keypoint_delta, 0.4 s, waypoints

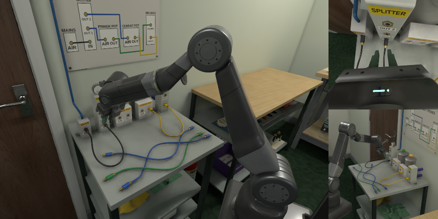R -237 458 715, -34 89 29, 66 0 76, 23. Camera 1398, 2 48 88, 100 -4 0

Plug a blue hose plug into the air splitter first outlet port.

R535478462496502438468502477
